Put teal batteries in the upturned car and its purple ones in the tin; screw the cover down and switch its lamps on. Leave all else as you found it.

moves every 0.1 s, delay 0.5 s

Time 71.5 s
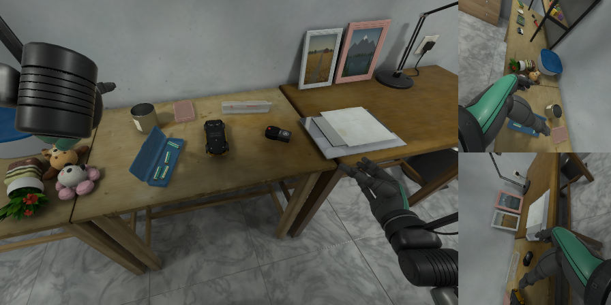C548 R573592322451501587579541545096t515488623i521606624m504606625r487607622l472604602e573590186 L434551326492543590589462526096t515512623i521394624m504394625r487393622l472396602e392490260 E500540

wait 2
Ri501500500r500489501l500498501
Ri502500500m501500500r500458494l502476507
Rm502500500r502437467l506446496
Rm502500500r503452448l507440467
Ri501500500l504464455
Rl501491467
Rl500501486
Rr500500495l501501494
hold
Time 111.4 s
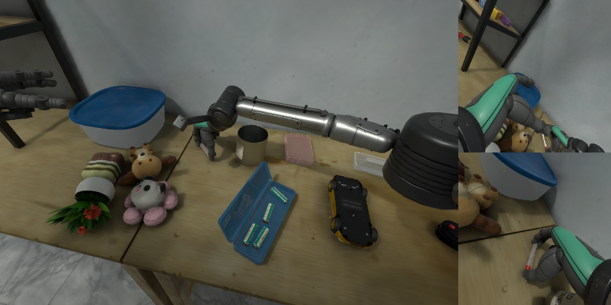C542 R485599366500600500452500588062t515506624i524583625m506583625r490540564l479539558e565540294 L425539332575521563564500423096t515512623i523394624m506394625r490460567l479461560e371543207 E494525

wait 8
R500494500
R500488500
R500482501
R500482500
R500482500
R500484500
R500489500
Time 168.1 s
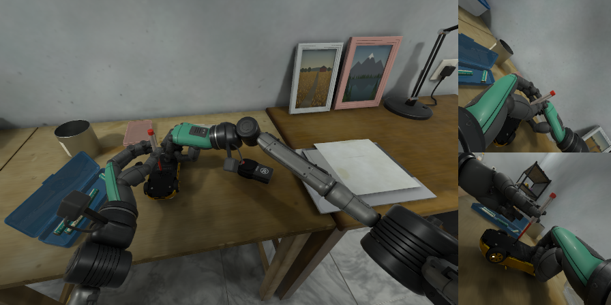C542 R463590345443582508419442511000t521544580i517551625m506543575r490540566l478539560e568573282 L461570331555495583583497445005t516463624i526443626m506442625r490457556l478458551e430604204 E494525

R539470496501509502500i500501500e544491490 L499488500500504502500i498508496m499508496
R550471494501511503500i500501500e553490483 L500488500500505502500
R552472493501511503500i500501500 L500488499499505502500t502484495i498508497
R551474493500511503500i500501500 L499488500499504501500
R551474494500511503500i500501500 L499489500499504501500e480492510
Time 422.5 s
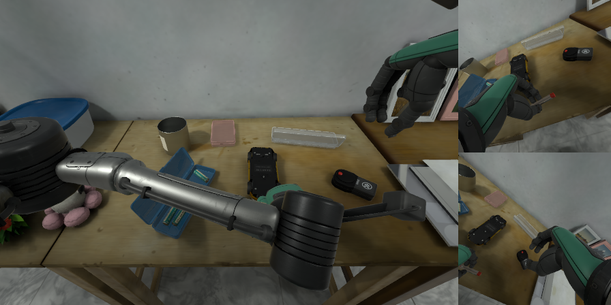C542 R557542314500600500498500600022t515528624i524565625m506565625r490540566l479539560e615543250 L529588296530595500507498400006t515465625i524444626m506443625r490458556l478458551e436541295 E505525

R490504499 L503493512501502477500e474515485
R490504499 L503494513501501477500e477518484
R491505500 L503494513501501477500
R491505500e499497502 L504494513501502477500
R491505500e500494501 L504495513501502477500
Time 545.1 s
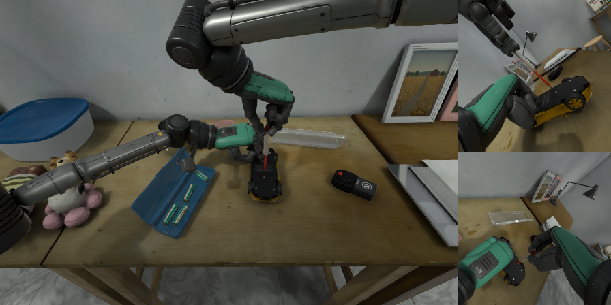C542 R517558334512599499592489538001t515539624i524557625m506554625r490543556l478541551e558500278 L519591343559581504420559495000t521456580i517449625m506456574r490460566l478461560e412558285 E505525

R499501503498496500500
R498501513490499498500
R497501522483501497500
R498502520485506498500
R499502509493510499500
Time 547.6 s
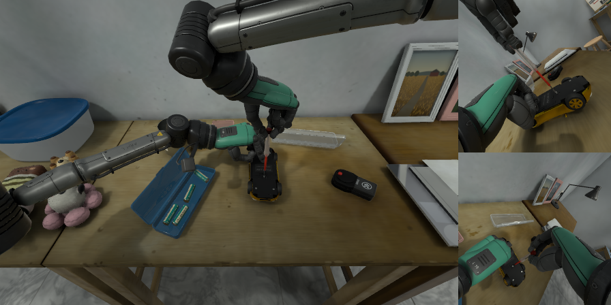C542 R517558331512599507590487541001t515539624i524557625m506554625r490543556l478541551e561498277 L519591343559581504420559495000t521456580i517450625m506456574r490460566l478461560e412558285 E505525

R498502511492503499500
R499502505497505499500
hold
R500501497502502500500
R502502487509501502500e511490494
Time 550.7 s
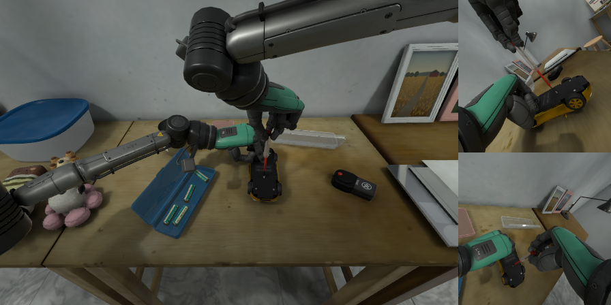C542 R517559330509599511577486563001t515539624i524557625m506554625r490543556l478541551e569495274 L519591343559580504420559496000t521456580i517450625m506456574r490460566l478461560e413558285 E505525

R503501501500450501500
R503501502500455501500e528522484
R502501502500458501500
R502501503501459501500
R502501504501460502500e506538509
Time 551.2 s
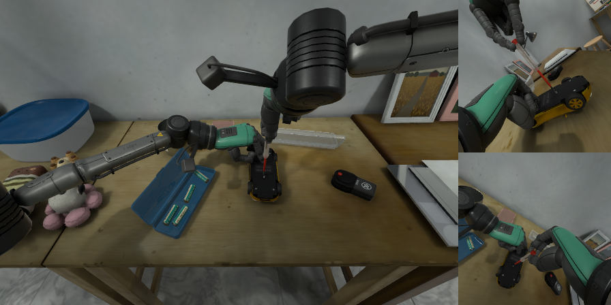C542 R518558330498599514506487599001t515539624i524557625m506554625r490543556l478541551e594499263 L519591343559581504420559495000t521456580i517450625m506456574r490460566l478461560e412558285 E505525

R501501505500457501500e498548519
R501501504499453501500e486547527
R500501503499450501500e475534531
R500501503499451501500
R499501503500456501500
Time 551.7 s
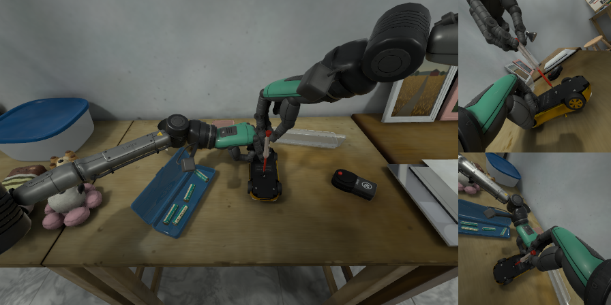C542 R518558330489599508434487574001t515539624i524557625m506554625r490543556l478541551e607510257 L519591343559581504420559495000t521456580i517450625m506456574r490460566l478461560e412557285 E505525

R498501502499462501500 Li499497500
R498501501499470501500e466499520
R499501501499478500500
R500501501500487500500
R500501500500494500500
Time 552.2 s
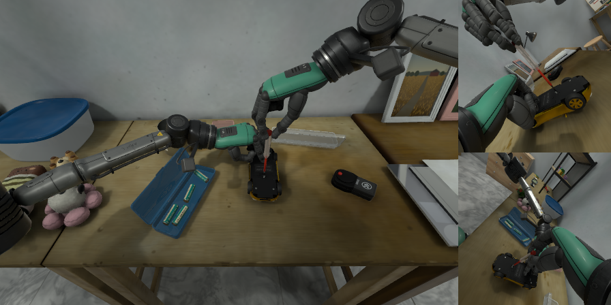C542 R519558331486599498401486505001t515539624i524557625m506554625r490543556l478541551e599528269 L519591343559581504420559495000t521456580i517450625m506456574r490460566l478461560e412557285 E505525

hold
hold
R499499500
R500498500500501499500
R500497500499507500500
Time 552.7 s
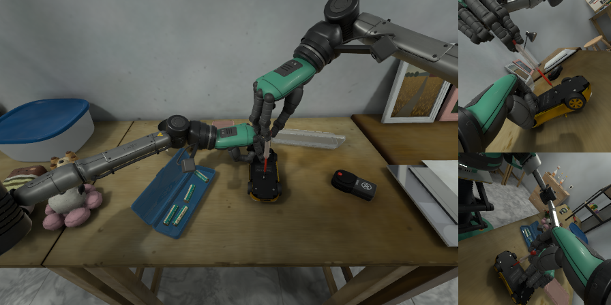C542 R518559332488599491410485460001t515539624i524557625m506554625r490543556l478541551e585529279 L519591343559581504420559495000t521456580i517450625m506456574r490460566l478461560e413558285 E505525

R501497500499514500500
R502498499500523500500
R502499499500531500500e535498479
R502500498500541500500
R502500498500548500500
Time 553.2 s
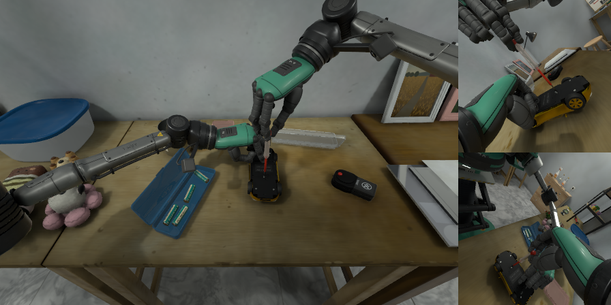C542 R518558332488599491410486459002t515539624i524557625m506554625r490543556l478541551e584528279 L519591343559580504420559495000t521456580i517450625m506456574r490460566l478461560e412558284 E505525

R501499497500549500500e534480466
R500499497500547501500
R500499497500545500500
R499500497500544500500e506474486
R499499498500543500500t503509497m501498499
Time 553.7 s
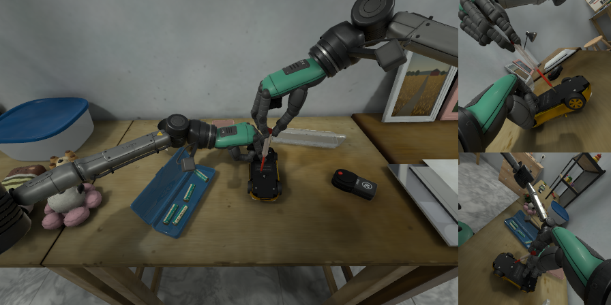C542 R519557331486599497401487510002t515539624i524557625m506554625r490543556l478541551e598527270 L519591343559580504420559495000t521456580i517450625m506456574r490460566l478461560e412557284 E505525

R498500498500543499500e488469501
R498500499500547498500
R497499499500551498500
R497499500500555498500e454475528
R496499501500558497500
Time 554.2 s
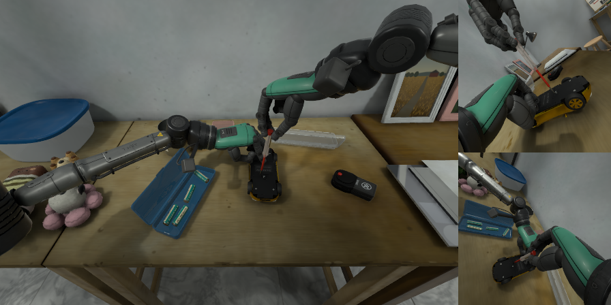C542 R519558331488599507438487578002t515539624i524557625m506554625r490543556l478541551e608517258 L519591343559580504420559495000t521456580i517450625m506456574r490460566l478461560e412558285 E505525

R496499502500558497500e434480530
R496501501500555497500e435489526
R497500501499547497500e443491517
R497500501499539497500e451492510
R498499501499529498500
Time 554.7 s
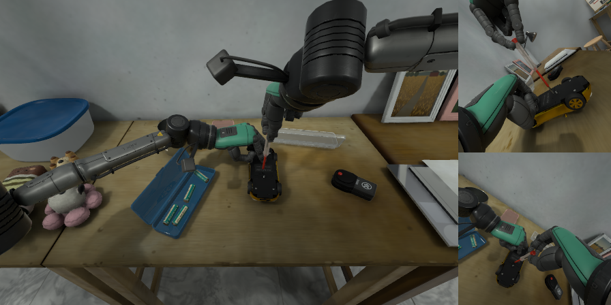C542 R518558330498599512518488598002t515539624i524557625m506554625r490543556l478541551e596504264 L519591343559581504420559495000t521456580i517450625m506456574r490460566l478461560e412558285 E505525

R499499500500521498500
R500500500500511499500
Rt501506498i498493498m500499500 Li500498500
hold
hold
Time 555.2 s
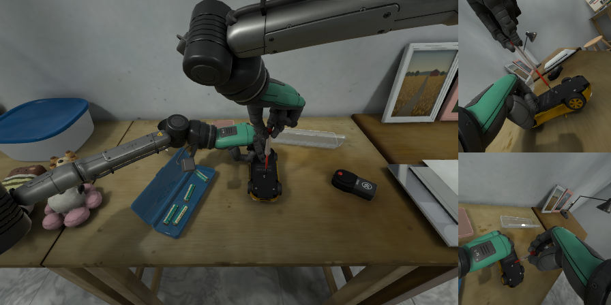C542 R517558331511599508584487553002t515539624i524557625m506554625r490543556l478541551e568497275 L519591343559581504420559495000t521456580i517449625m506456574r490460566l478461560e412558285 E505525

R500500500499500501500
R501500499499500503500
R501500498499500504500
R501500498500500504500 Li499498500
hold
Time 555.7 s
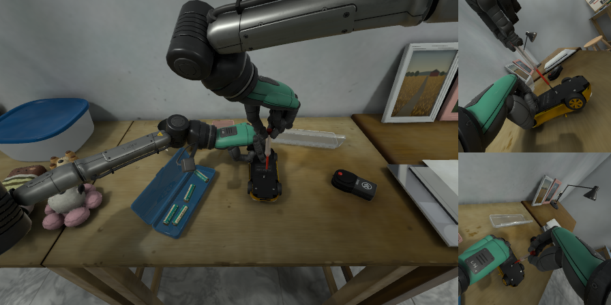C542 R517558330513599507590486541002t515538624i524557626m506554625r490543556l478541551e562498277 L519591343559581504420559495000t521456580i517450625m506456574r490460566l478461560e412558285 E505525

hold
hold
hold
hold
R500501501
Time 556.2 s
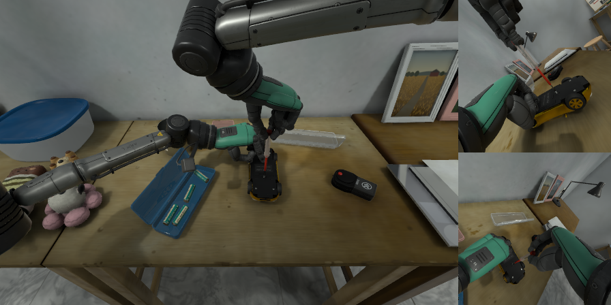C542 R517558330508600506591491541002t515538624i524557626m506554625r490543556l478541551e564498277 L519591343559581504420559495000t521456580i517450625m506456574r490460566l478461560e412558285 E505525

hold
R500502500
R500502500
hold
Rt501508498i498492497
R500502500t501509497m500499499
Rt501510497m500498499
Ri498492497 Li499497500
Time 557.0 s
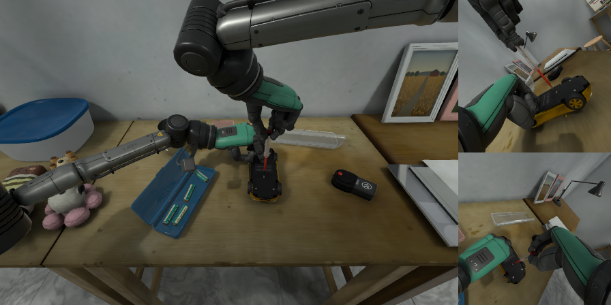C542 R517558330508600506591491541002t515538624i524557626m506554625r490543556l478541551e564498277 L519591343559581504420559495000t521456580i517450625m506456574r490460566l478461560e412558285 E505525

hold
R500502504497500500500
R499502510492500500500
R499502511491498499500
R499502507494494499500
R500502502498493500500e503497498
hold
R502502493505499501500
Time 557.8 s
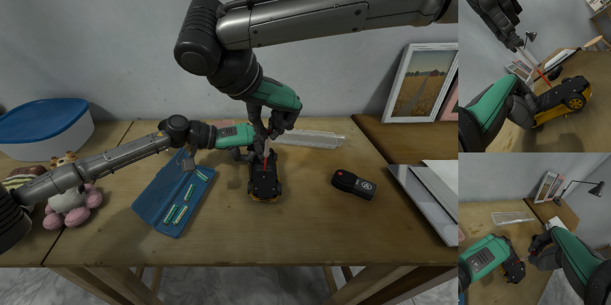C542 R517558331508600504591492541001t515539624i524557625m506554625r490543556l478541551e564499277 L519591343559581504420559495000t521456580i517450625m506456574r490460566l478461560e412558285 E505525

R503502481514500502500
R503502477517504503500e513483488
R502503486510511502500e497485492
R500502496503513501500
R499502501499508500500
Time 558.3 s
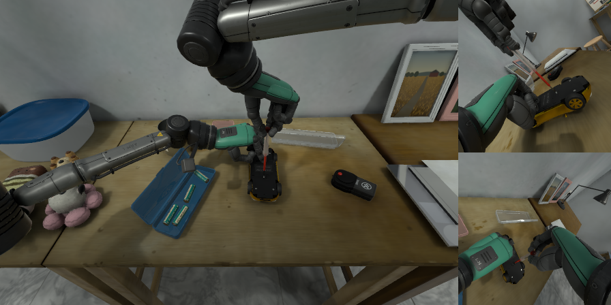C542 R517558333508600498588494548001t515539624i524557625m506554625r490543556l478541551e562499278 L519591343559581504420559496000t521456580i517449625m506456574r490460566l478461560e412558285 E505525

R499502507494503500500
R499501520485501498500
R498502523483496498500 Li500498500
R498502514489490499500
R499502503497488500500
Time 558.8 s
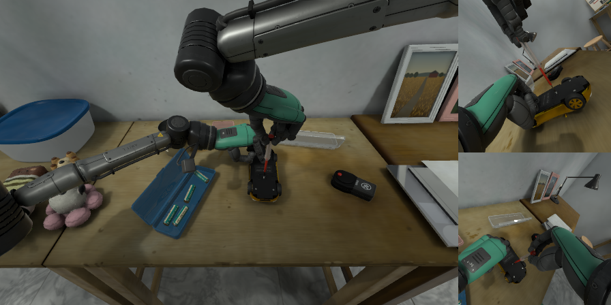C542 R517559327506599515593489535002t515539624i524557625m506554625r490543556l478541551e565494274 L519591343559580504420559495000t521456580i517449625m506456574r490460566l478461560e413558285 E505525

hold
R502502493505497501500 Li499498500
R503502482514499502500e518488490
R503502478516503503500e516488490
R502503486510508502500e504495496
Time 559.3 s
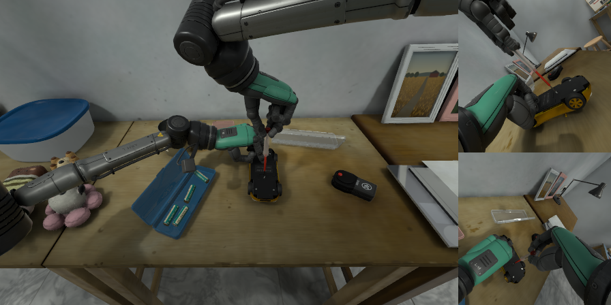C542 R517558333508600497590494542001t515539624i524557625m506554625r490543556l478541551e560498277 L519591343559580504420559495000t521456580i517449625m506456574r490460566l478461560e413558284 E505525

R501502497502509501500e495500501
R500502501499506500500
R499501507494502499500
R498501519486500498500
R497502523483497498500
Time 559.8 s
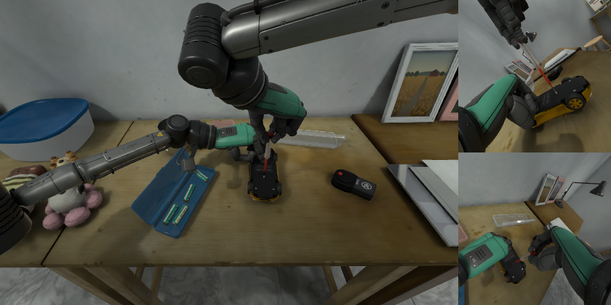C542 R517558327506599514590489542002t515539624i524557625m506554625r490543556l478541551e566494274 L519591343559581504420559496000t521456580i517450625m506456574r490460566l478461560e412558285 E505525

R498502514489492499500t503509497i498491497m500499499
R499502504496490500500
hold
R502502493505498501500
R503502481514499502500
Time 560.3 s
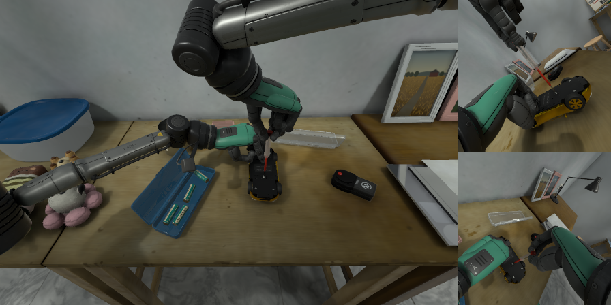C542 R517558331508600503593492537001t515539624i524557625m506554625r490543556l478541551e562495276 L519591343559581504420559496000t521456580i517450625m506456574r490460566l478461560e412558285 E505525

R503502477516502503500e516486489
R502502486510508502500e504493495
R501502497503510501500
hold
R499501507494502499500
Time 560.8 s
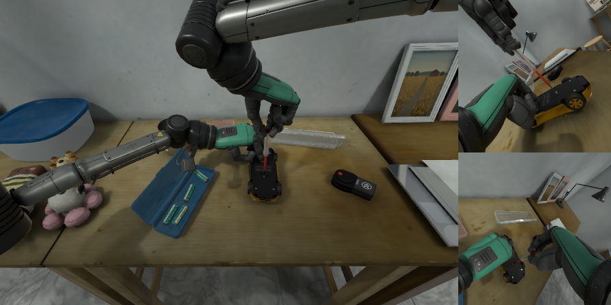C542 R517558331508600502589492545001t516539624i524557626m506554624r490543556l478541551e562497276 L519591343559580504420559495000t521456580i517450625m506456574r490460566l478461560e412558284 E505525

R498501519485500498500t501509497m500499500
R497502523483498498500
R497502514489495499500
R500502500499495500500
R502501490507497501500
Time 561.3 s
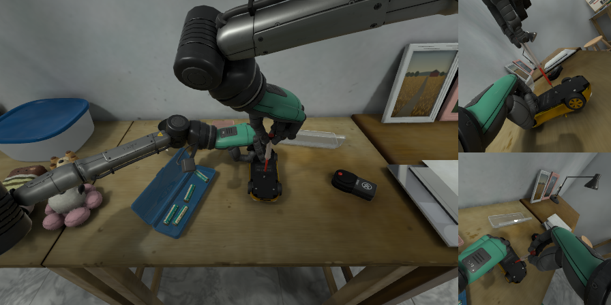C542 R517558327506599514593489536002t516539624i524557626m506554624r490543556l478541551e565494274 L519591343559580504420559495000t521456580i517450625m506456574r490460566l478461560e413558285 E505525

R503501489508499501500
R501502493505499501500
hold
hold
hold
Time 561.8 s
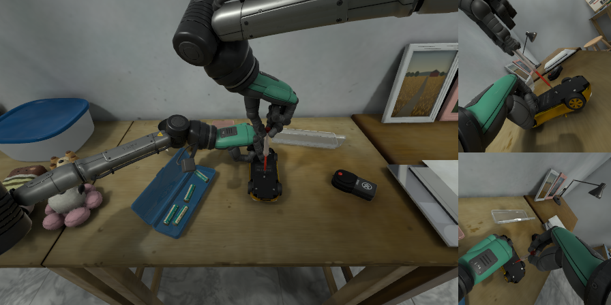C542 R517558332508600499591493541001t516539624i524557626m506554625r490543556l478541551e560497277 L519591343559580504420559496000t521456580i517450625m506456574r490460566l478461560e413558285 E505525

hold
hold
hold
R500502507495500499500
R499502512491500499500
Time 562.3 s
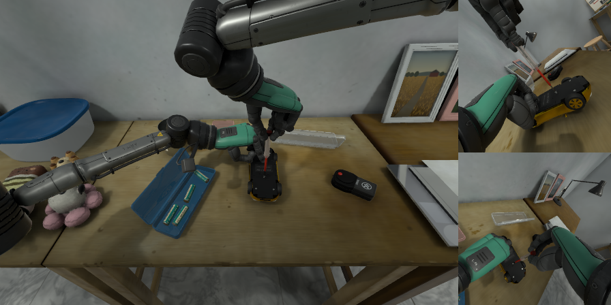C542 R517558330507600506591491541001t516539624i524557626m506554625r490543556l478541551e563496276 L519591343559581504420559495000t521456580i517450625m506456574r490460566l478461560e412558285 E505525

R499502511492503499500
R499502505496505499500
hold
R500502498501501500500e500497498
R502502487509500501500e511489493
R504502477517499502500
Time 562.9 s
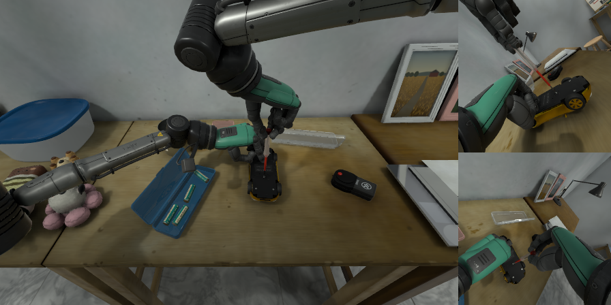C542 R517558332508600500591493541001t516539624i524557626m506554625r490543556l478541551e561497277 L519591343559581504420559495000t521456580i517450625m506456574r490460566l478461560e412558285 E505525

R504502480514494502500
R502502491506490501500
Li499497500
R499502503498497500500
R498501513490499499500
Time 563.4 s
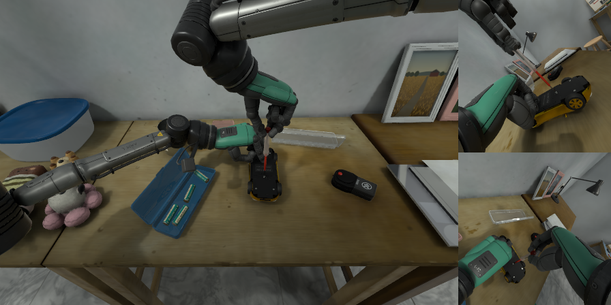C542 R517558332508600501593492537001t515539624i524557626m506554625r490543556l478541551e560496276 L519591343559580504420559495000t521456580i517450625m506456574r490460566l478461560e413558285 E505525

R497501523482500497500
R497502520485505498500
R498502509493509499500
R500502501499507499500
R501502498502503499500
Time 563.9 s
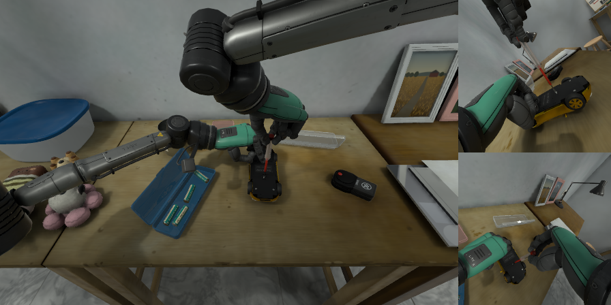C542 R518559327506599514589488544001t515539624i524557626m506554625r490543556l478541551e566493274 L519591343559580504420559495000t521456580i517450625m506456574r490460566l478461560e413558285 E505525

R502502488510501501500e511490493
R503502478516499503500e521484488
R504502480513494502500
R502502490506490501500
R501502499501492500500 Li500498500
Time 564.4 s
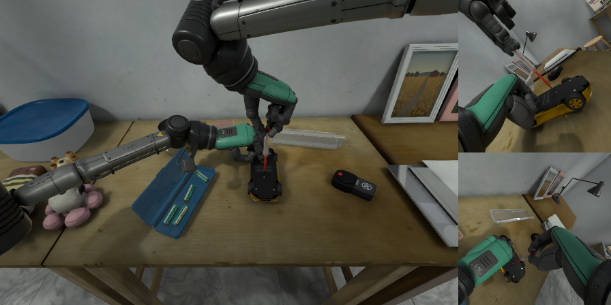C542 R517558333508600497592493538001t515539624i524557626m506554625r490543556l478541551e559498277 L519591343559581504420559495000t521456580i517449625m506456574r490460566l478461560e413558285 E505525

R499502503498496499500
R498501513490499498500
R497501523482500498500
R498502520485503498500
R499502508494505499500
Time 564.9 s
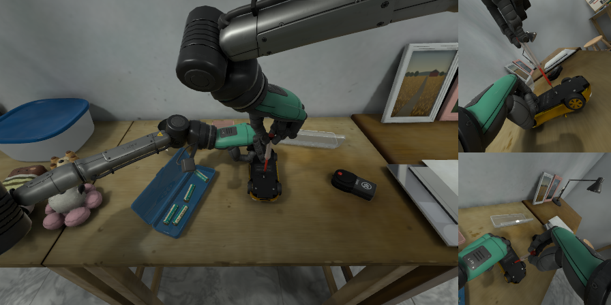C542 R518558327506599515590488542001t515539624i524557626m506554625r490543556l478541551e566493273 L519591343559581504420559496000t521456580i517449625m506456574r490460566l478461560e412558285 E505525

R500502494504504500500
R502501488508501501500
R502502491507500501500
R501502496
Li499497500
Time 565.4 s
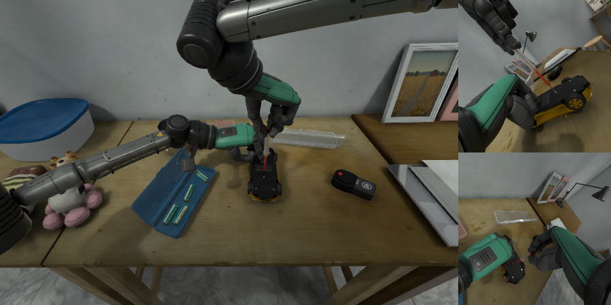C542 R517558333508600498589494545001t515539624i524557626m506554625r490543556l478541551e561496276 L519591343559581504420559495000t521456580i517450625m506456574r490460566l478461560e412558284 E505525

hold
hold
R500502507495499500500
R499502512491499499500
R498502511492497499500e491504503
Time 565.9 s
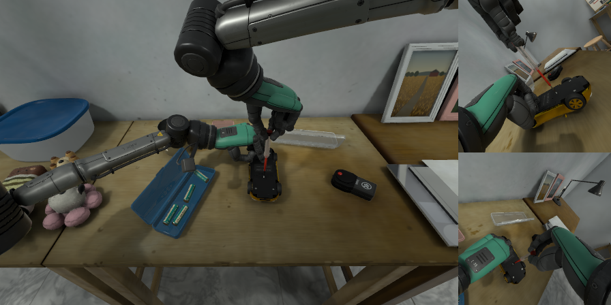C542 R517558330507600506591491541001t515539624i524557626m506554625r490543556l478541551e563495275 L519591343559581504420559496000t521456580i517450625m506456574r490460566l478461560e412558285 E505525

R499502505496495499500e498500500
R500502500499495500500e502498499
R501502497501498501500 Li499498500
R502502487509499502500
R503502478516500502500
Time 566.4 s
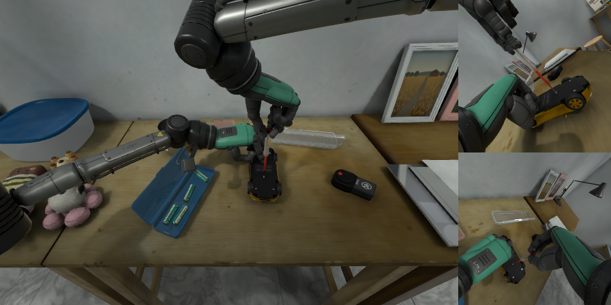C542 R517558333508600499591493542001t515539624i524557626m506554625r490543556l478541551e561497276 L519591343559581504420559495000t521456580i517450625m506456574r490460566l478461560e412558285 E505525

R503502481514505502500
R502502492506510502500
R500502500501508501500
R499502503498504500500
R498501513490500498500
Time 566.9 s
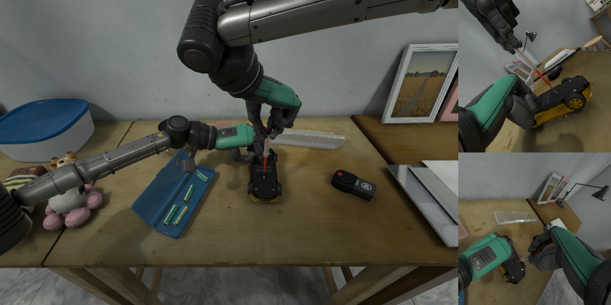C542 R517558330507600506589491546001t515539624i524557626m506554625r490543556l478541551e562495275 L519591343559580504420559495000t521456580i517450625m506456574r490460566l478461560e413558285 E505525

R497501523482499497500
R497502520485494498500
R498502509493490500500e500501500
R501501500499492501500
R502502497501496501500
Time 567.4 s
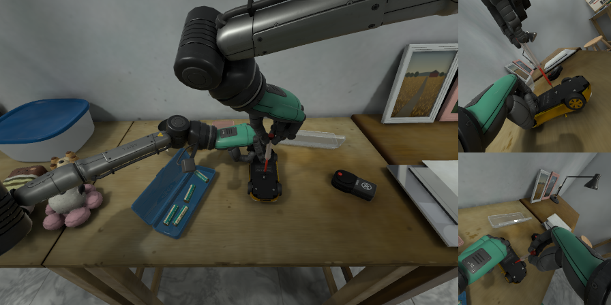C542 R517559328506599513593489536001t515539624i524557626m506554625r490543556l478541551e564494274 L519591343559581504420559496000t521456580i517450625m506456574r490460566l478461560e413558285 E505525

R502502488509499501500
R503502478517500502500
R503502480514505502500
R501502491506509502500
R499502500500508501500
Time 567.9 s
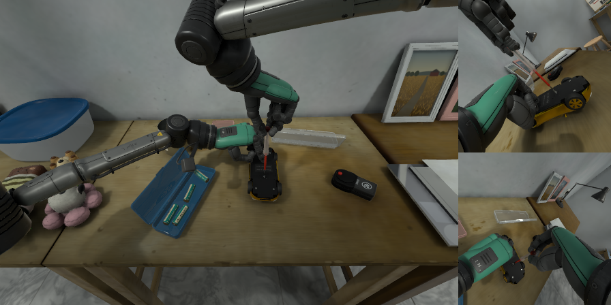C542 R517558333508600498589494545001t515539624i524557626m506554625r490543556l478541551e560496276 L519591343559581504420559495000t521456580i517450625m506456574r490460566l478461560e412558285 E505525

R499502503498504500500
R498501513490501499500
R498501523483499498500
R498502520485497498500
R499502508494495499500e495501501
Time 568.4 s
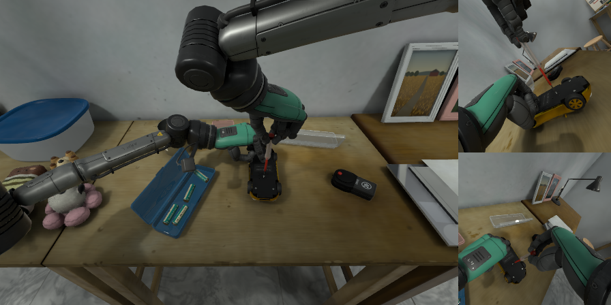C542 R517558327506599515592489537001t515539624i524557626m506554625r490543556l478541551e565493274 L519591343559581504420559495000t521456580i517450625m506456574r490460566l478461560e412558285 E505525

R501501494503495501500
R502501488508497502500
R502502490507499501500
hold
R500502500500500500500 Li499497500
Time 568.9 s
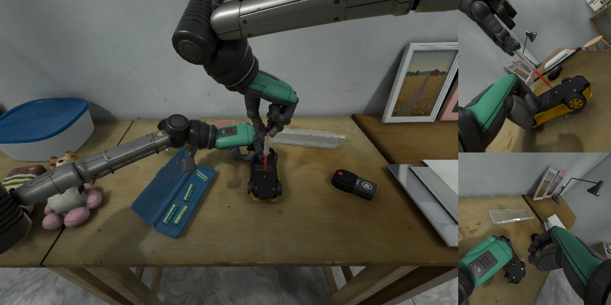C542 R517558333508600497592493539001t515539624i524557626m506554625r490543556l478541551e559497277 L519591343559580504420559495000t521456580i517450625m506456574r490460566l478461560e413557284 E505525

hold
hold
hold
hold
hold
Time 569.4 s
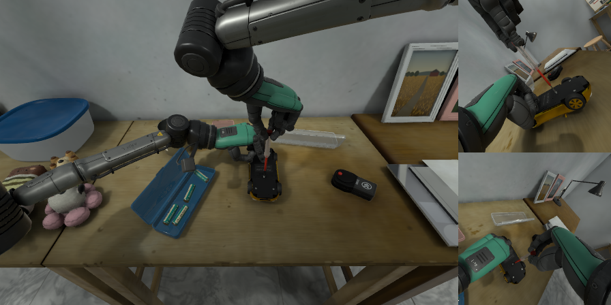C542 R517558330507600506591491541001t515539624i524557626m506554625r490543556l478541551e562494275 L519591343559581504420559495000t521456580i517450625m506456574r490460566l478461560e412558285 E505525

R499502507495500499500
R498502512491500499500
R498502510492501499500
R499502504496502499500
hold
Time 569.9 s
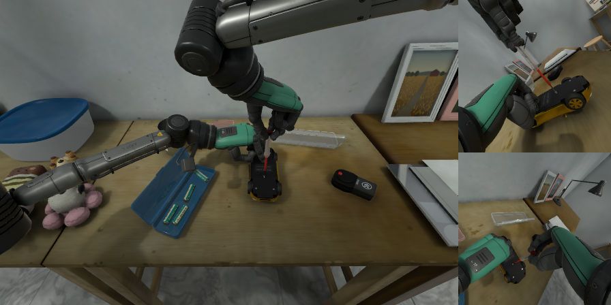C542 R517558330507600506591491541001t515539624i524557626m506554625r490543556l478541551e563494275 L519591343559581504420559495000t521456580i517449625m506456574r490460566l478461560e412558285 E505525

R501502498502501500500
R503502488510500501500
R504502478516499503500
R503502480513496503500
R502502491506495501500e510492493
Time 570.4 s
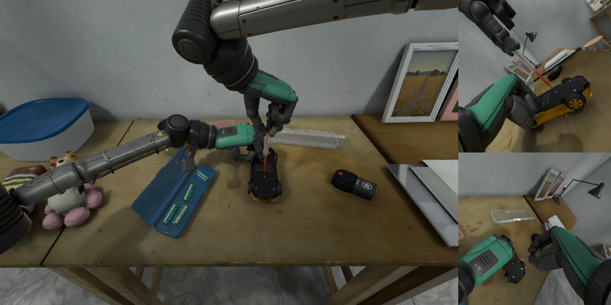C542 R517558333509600497592493540001t515539624i524557626m506554625r490543556l478541551e559497277 L519591343559581504420559495000t521456580i517449625m506456574r490460566l478461560e412558285 E505525

R500502499501496499500
R499502503498498499500
R498501513490499499500
R498501523482500498500
R498502520485503498500
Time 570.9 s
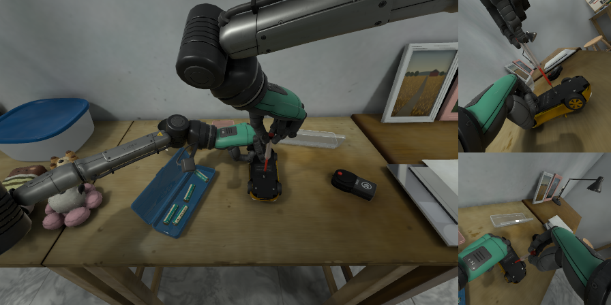C542 R517558327506599514591489540001t515539624i524557626m506554625r490543556l478541551e565494274 L519591343559581504420559496000t521456580i517450625m506456574r490460566l478461560e412558285 E505525

R498502509493505499500
R499502500499504499500
R501502497502501500500
R503502488509500501500 Li500498500
R504502478516499503500
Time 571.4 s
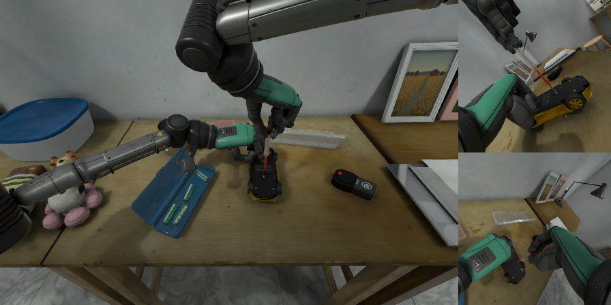C542 R517558332508600500590493543001t515539624i524557626m506554625r490543556l478541551e562495275 L519591343559581504420559495000t521456580i517449625m506456574r490460566l478461560e412558285 E505525

R503502480514497502500
R501502491506494501500e510492493
Li499498500
R499502503498498499500
R499501512490499498500
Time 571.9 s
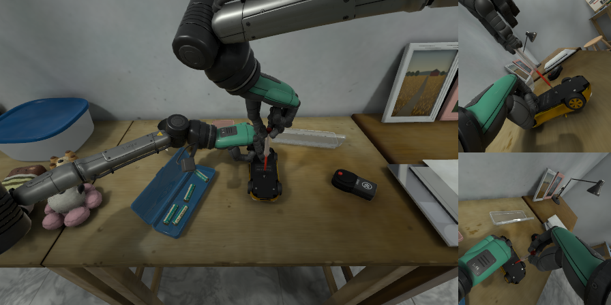C542 R517558330508600505592491538001t515539624i524557626m506554625r490543556l478541551e560496276 L519591343559580504420559495000t521456580i517449625m506456574r490460566l478461560e412557284 E505525

R498501523483500497500
R498502520485501498500
R499502508494502499500
R501501494503502501500
R502501488508501502500
